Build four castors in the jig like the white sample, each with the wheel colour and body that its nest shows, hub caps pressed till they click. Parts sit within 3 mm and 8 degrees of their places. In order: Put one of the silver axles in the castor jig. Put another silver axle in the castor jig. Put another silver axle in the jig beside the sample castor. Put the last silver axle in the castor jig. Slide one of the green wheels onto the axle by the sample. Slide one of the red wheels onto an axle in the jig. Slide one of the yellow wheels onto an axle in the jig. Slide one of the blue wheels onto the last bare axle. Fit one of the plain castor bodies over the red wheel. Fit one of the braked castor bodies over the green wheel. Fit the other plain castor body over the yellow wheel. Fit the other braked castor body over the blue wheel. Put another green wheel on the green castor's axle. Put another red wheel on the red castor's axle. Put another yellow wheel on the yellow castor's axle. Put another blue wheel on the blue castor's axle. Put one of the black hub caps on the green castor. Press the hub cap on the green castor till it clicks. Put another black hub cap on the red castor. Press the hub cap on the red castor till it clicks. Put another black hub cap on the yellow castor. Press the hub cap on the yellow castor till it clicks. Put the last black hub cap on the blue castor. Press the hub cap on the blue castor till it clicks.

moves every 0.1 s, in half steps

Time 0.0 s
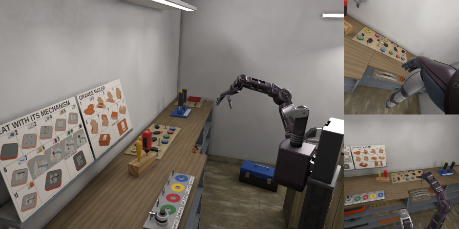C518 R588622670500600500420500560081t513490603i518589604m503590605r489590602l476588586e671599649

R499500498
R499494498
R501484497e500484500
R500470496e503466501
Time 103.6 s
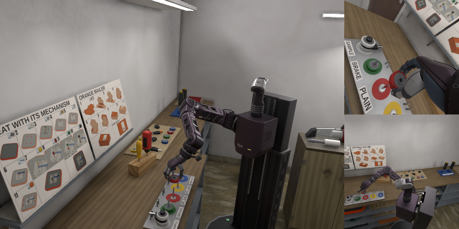C518 R510674529500600500404500474042t512511604i520565605m505566605r491536547l482535543e527608600

R503540501
R503534501
R503526501e501508493
R504518498
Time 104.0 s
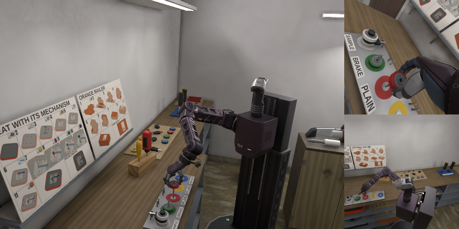C518 R510682529500600500404500474042t512511604i520565605m505566605r491536547l482535543e526612598

R504512498
R503510501
R503508501
R503506501
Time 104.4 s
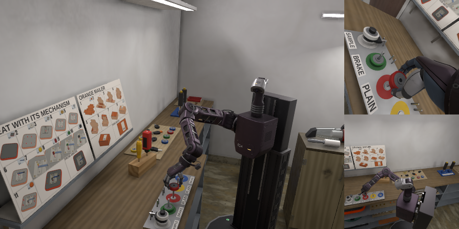C518 R510684529500600500404500474042t512511604i520565605m505566605r491536547l482535543e526613598

hold
hold
R502498499
hold
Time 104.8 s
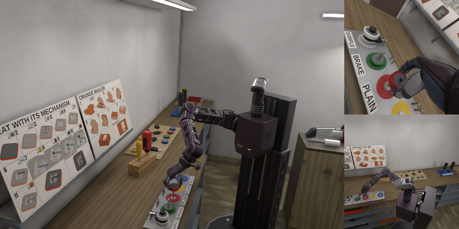C518 R510685529500600500404500474042t512511604i520565605m505566605r491536547l482535543e526613598

hold
R503510501
R503524501
R503536501
R504542498
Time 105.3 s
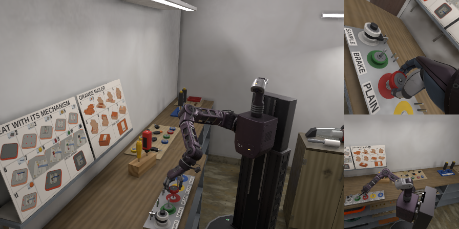C518 R510689529500600500404500474042t512511604i520565605m505566605r491536547l482535543e526616597

R504536498
R503528501
R503518501
R503514501t501518498i499491499m500490498
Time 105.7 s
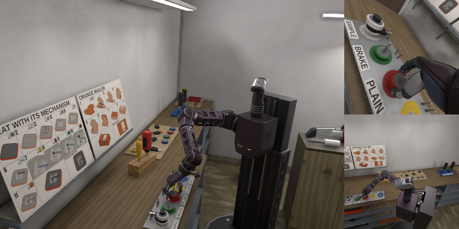C518 R510696529500600500404500474042t512511604i520565605m505566605r491536547l482535543e525620596

R502508499t500506500i500497500m500497500
R502506499t500499500i500501500m500501500
Rt500497500i500503500m500503500
Rt500496500i500505500m500505500
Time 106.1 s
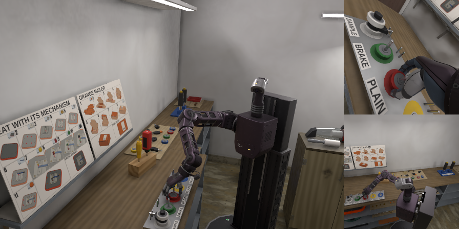C518 R510698529500600500404500474046t512508605i520567605m505568606r491536547l482535543e525621595

Rt500495500i500507500m500507500r500500503l500500502
Rt500497500i500505500m500505500r500499503l500499503
Rr500498506l501498505
R503486501t500498500i500503500m500503500r500500503l500499503
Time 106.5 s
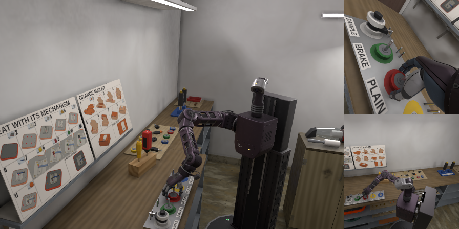C518 R510698529500600500404500474056t512505605i520573605m505574606r491535550l482534546e525621595

R503464501500498500500r500500503l500500503e503472505
R505440511r500500502l500500502
R509426531501496502500r500500502
R510432562
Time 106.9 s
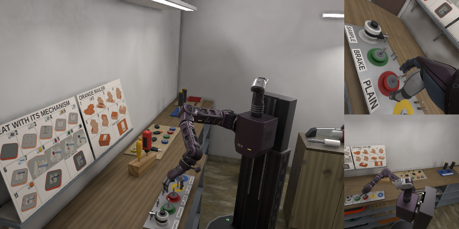C518 R510687532500600500404500472060t512503605i520575605m505576606r491534554l482533549e525614600

R514450591500496500500r500500501l501500501
R516472608500496500500e481464601
R514486614502494499500e485474605
R513494616502494499500r500499501e487486614
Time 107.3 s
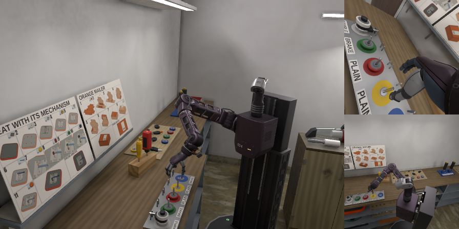C518 R513680552499600500405499469060t512503605i520575605m505576606r491534555l482533550e521606619

R509498618502494499500e490498621
R506500620502494499500e498508626
R500502618e506520633
R493502617500498500500e515542644
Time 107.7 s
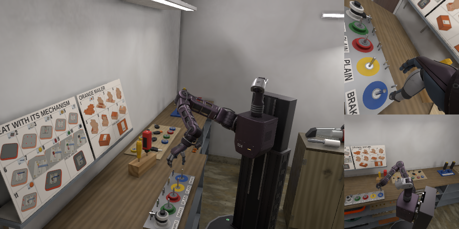C518 R513680577500600500406500465060t512503605i520575605m505576606r491534556l482533550e520607646

R487502614e527568649
R478502613e543594655
R468502612e561610646
R457502606e572604623
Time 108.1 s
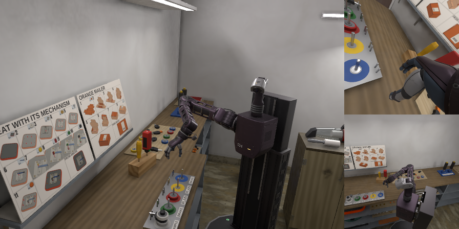C518 R509680600500600499407499464060t512503605i520575605m505576606r491534556l482533550e529625676

R449502604502502499500e576588596
R438502595503504501500
R429502591503506501500e553538549
R419502585501508502500
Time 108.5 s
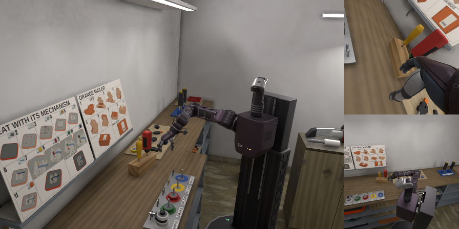C518 R496681621500600500406500467060t512503605i520575605m505576606r491534556l482533550e542639692

R414500578501508502500
R410500571
R408500566501504502500
R403502561
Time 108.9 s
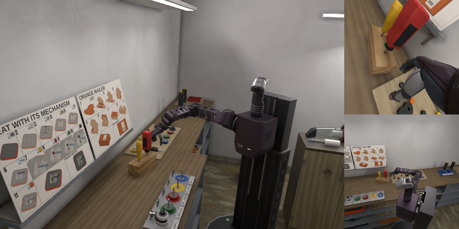C518 R477681637500600500404500471060t512503605i520575605m505576606r491534556l482533550e545639694

R400500556501504502500
R400504554
R404508550
R412514543
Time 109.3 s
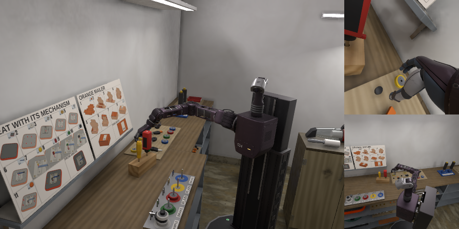C518 R457682649500600500404500472060t512503605i520575605m505576606r491534556l482533550e538635688

R427520534
R448528521
R471532510
R487524502
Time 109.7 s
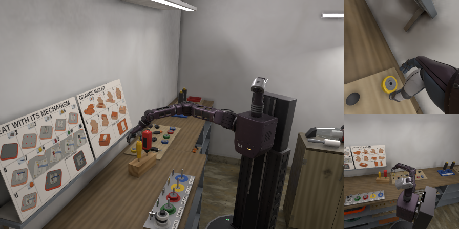C518 R445688655500600500404500472060t512503605i520575605m505576606r491534556l482533550e531633681

R497510499
R502502499
R502500499500502500500
hold
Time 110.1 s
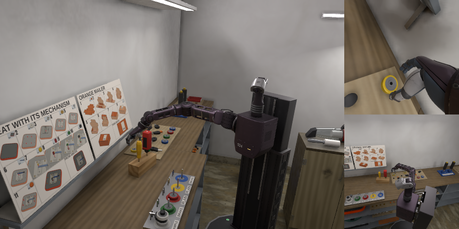C518 R444689655499600500404499473060t512503605i520575605m505576606r491534556l482533550e530634680

hold
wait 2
R503498496
hold
R503498496
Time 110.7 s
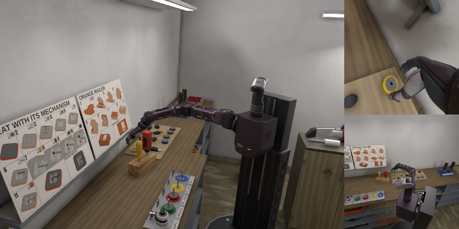C518 R444689655500600500404500473060t512503605i520575605m505576606r491534556l482533550e530634680

hold
hold
hold
R502508499
R502520499502500499500
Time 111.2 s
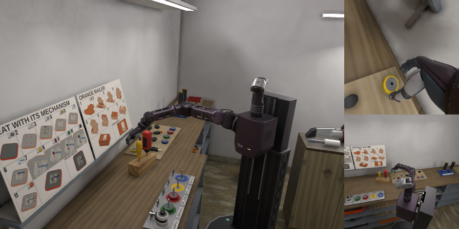C518 R444691655500600500404500473060t512503605i520575605m505576606r491534556l482533550e530634679

R504532498
R504540498t501504500i500496500m500495500
R502534499
R502524499i500496500m500495500
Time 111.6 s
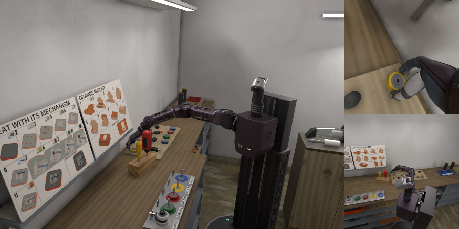C518 R444698655500600501404500473054t513506605i520572605m505572606r491534556l482533550e529635678

R504514498t500504500i500496500m500495500
R504508498t500504500i500496500m500495500
Rt500504500i500495500m500495500
Rt500504500i500495500m500494500
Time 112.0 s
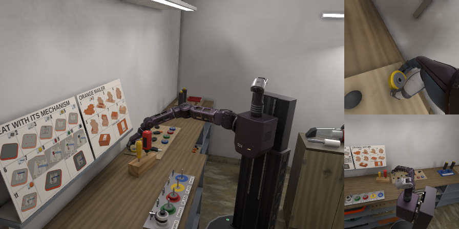C518 R444700655500600501404500473046t513509605i520567606m505567606r491534556l482533550e528636677

Rt500499500i500495500m500499500
Rt500504500i500498500m500498499
Rt500514498i499495499m500495498r500500498l500500499
Rt501523496i499492498m500491497l500500498
Rt502524495i499490498m500489497r500500497
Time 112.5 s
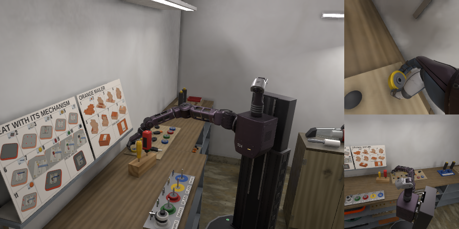C518 R444700655500600501404500473043t513510604i520566605m505566605r491534554l482533549e528636677

R504486498t502524496i499487498m500487497l501500498
R505466497r500500498l501500498
R522448489r500500498
R548440479500498500500t502524495i499488498r500500498l500500498
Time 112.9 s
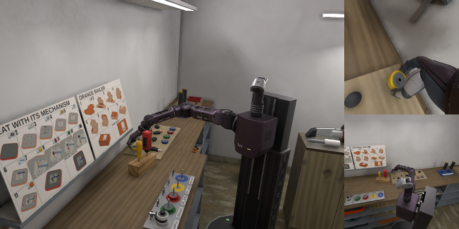C518 R445696654500600501404500473042t513510605i520565605m505565605r492533552l483533547e530635680

R575446467
R591458459r500500498l500500498
R601470452499498498500
R605478446499496498500e546524535
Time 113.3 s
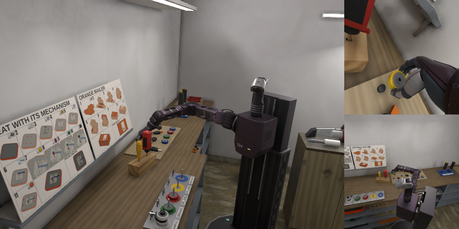C518 R463685646500600501404500472042t513511604i520565605m505565605r492533550l482533545e541637691

R603484442499494498500r500501498l500501499
R601486439499494498500
R597488434499494498500
R592488428499492498500
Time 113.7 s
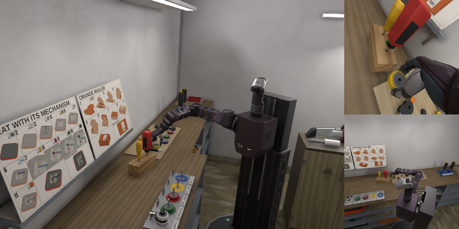C518 R481682636499600500405499469042t513511604i520565605m505565605r492534548l482534544e547640696

R588488421501488497500
R583486415501486497500r500501499l500501499
R574486410499486498500
R566486403499486498500
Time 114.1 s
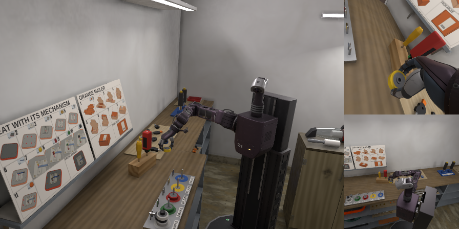C518 R500679618499600500408499461042t513511604i520565605m505565605r492535547l482535543e542637692

R557486398501490497500
R548486394e425454416
R540486391499498498500r500501500e428444399
R530486389e436442384
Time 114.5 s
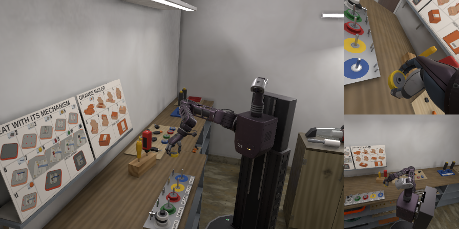C518 R510676596500600500410500457042t513511604i520565605m505565605r492535547l482535543e527628674

R525486387e450432371
R522486387499504498500e466420367
R517484389498506501500e485414367
R513484391498508501500e498428369
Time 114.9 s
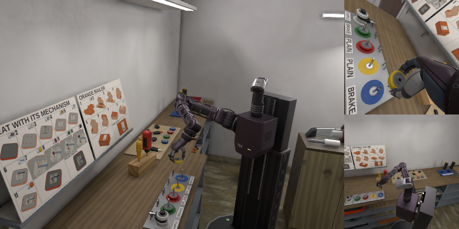C518 R514673573500600500409500459042t513511604i520565605m505565605r492536547l482535543e519612647

R508486403500508500500e506452386
R506490417500506500500e511466405
R506492435500504500500e516472428
R505492451498504501500e514482446
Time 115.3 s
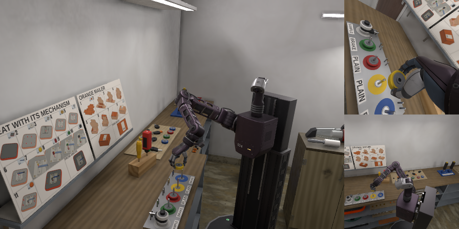C518 R515671555501600500407501463042t513511604i520565605m505565605r492536547l482535543e521603626

R505494469
hold
hold
hold
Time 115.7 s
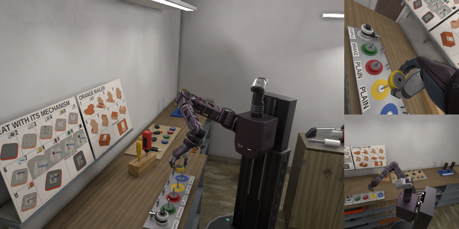C518 R516670551500600500406500465042t513511604i520565605m505565605r492536547l482535543e522602622

hold
hold
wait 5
R501508502
R499520503
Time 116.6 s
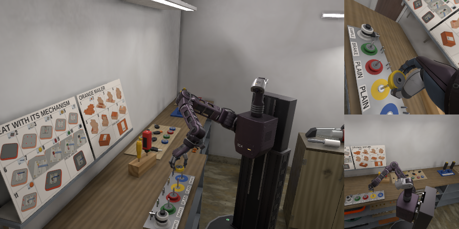C518 R515672552500600500407500464042t513511604i520565605m505565605r492536547l482535543e522602622

R501532502
R503540501
R502540499
R502536499
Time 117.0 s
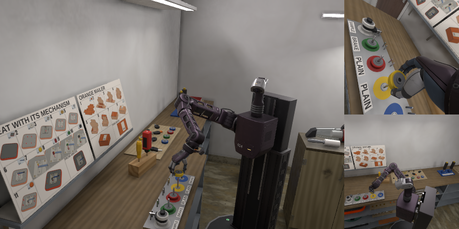C518 R515680552500600500407500464042t513511604i520565605m505565605r492536547l482535543e520607621

R502526499
R503518501
R503512501
R503510501
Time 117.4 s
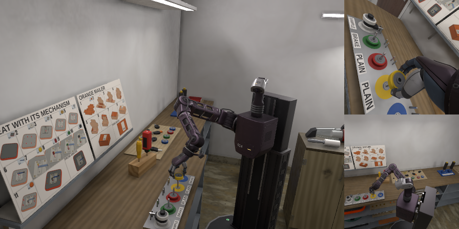C518 R515684552500600500407500464042t513511604i520565605m505565605r492536547l482535543e520610620

R502508499
hold
R502502499
hold
hold
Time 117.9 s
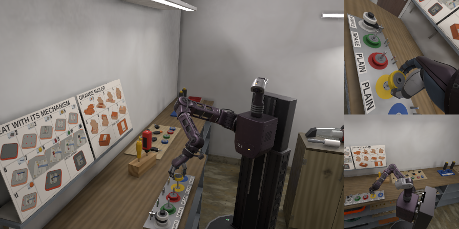C518 R515685552500600499407500464042t513511604i520565605m505565605r492536547l482535543e519611619

hold
R504510500
R504524500e499508489
R502538499
R502542499
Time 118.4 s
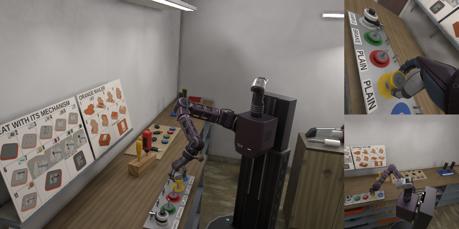C518 R515689552500600500407500464042t513511604i520565605m505565605r492536547l482535543e519613617

R503536501
R503526501
R502520499
R502514499t502518497i498491499m500491498
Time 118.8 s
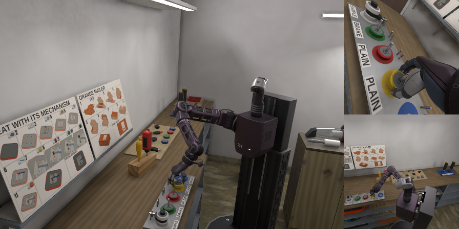C518 R515695552500600500407500464042t513511604i520565605m505565605r492536547l482535543e518617616

R502508499t501506500i499497500m500497500
R502504499t500499500i500501500m500501500
Rt499497500i501503500m500503500
R503500501t500496500i501505500m500505500
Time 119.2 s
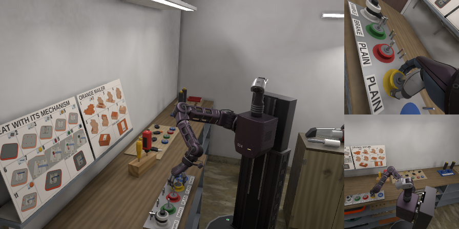C518 R515697552500600500407500464045t513509605i520567605m505566606r492536547l482535543e518618616

Rt499495500i500507500m500508500r500500501l501498502
Rt500497500i500505500m500505500r500498505l501498503
Rt500499500i499502500r500499504l500499504
R502486499t500498500i500503500m500503500l500499503
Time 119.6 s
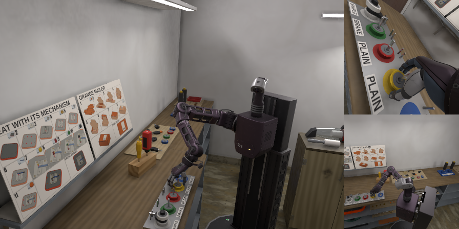C518 R515697552500600500407500464056t513504605i520573605m505573606r492534551l482533546e518618616

R502466499r500500502
R501442511t500499500i500502500l500500501e508458521
R499428530r500500502l500500501
R494434556l500500501
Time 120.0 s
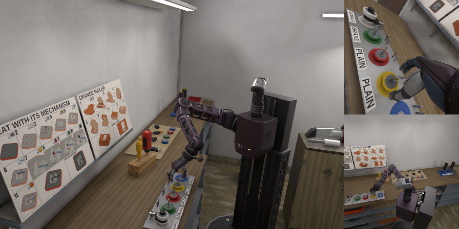C518 R515687554500600499407500464060t513503605i520576605m505576606r492534553l482533548e519611621

R491454585r500500502l500500501
R485474605l501500501
R484488613l501500501e508508625
R484498613503502501500r500500501l500500502
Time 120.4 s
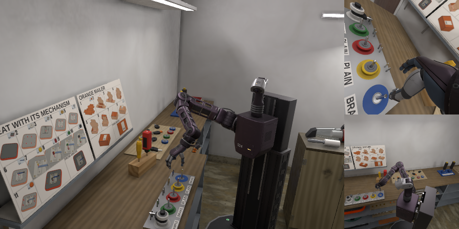C518 R512680575500600499407500464060t513503605i520576605m505576606r492534555l482533549e519609644

R486502612l500500501e524544635
R486504612502500499500e537580647
R486504612e554600645
R484504613e571600630
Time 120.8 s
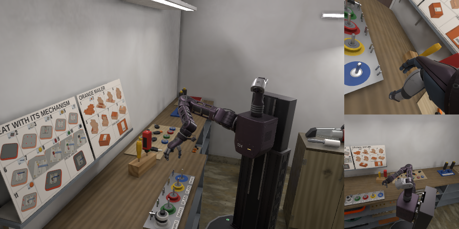C518 R508681598500600499407500464060t513503605i520576605m505576606r492534555l482533550e527624673

R486504612
R486504612
R484504613e604562585
R484504613e606540570
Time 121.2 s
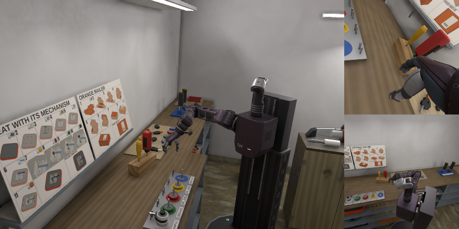C518 R505682621501600499407500464060t513503605i520576605m505576606r492534555l482533550e546642695

R483504615e602520557
R484502613
R482504614
R483504611
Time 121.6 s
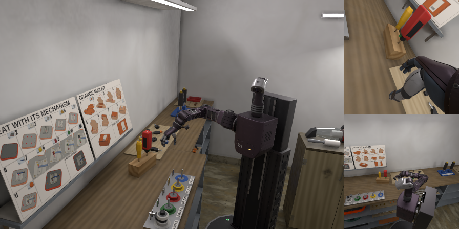C518 R501683645500600500406500465060t513503605i520576605m505576606r492534555l482533550e566646705

R483504611e566516516
R482502609
R482504609
R484504608503502501500e531506505
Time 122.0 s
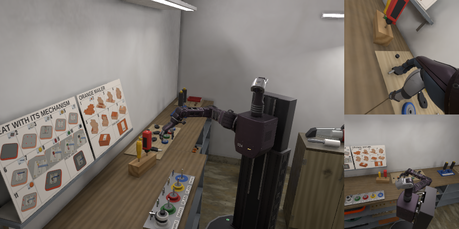C518 R498683669501600499406500465060t513503605i520576605m505576606r492534555l482533550e578647708

R485504605e519506502
R485506592e509506500
R487512578e502506499
R492520555
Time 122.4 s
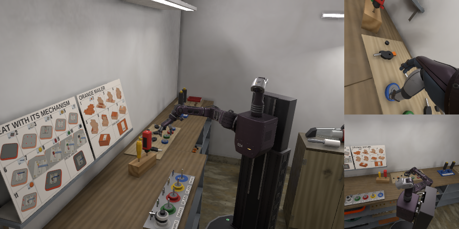C518 R495685687500600500406500465060t513503605i520576605m505576606r492534555l482533550e581649708

R495526531
R497522513
R499512503
hold
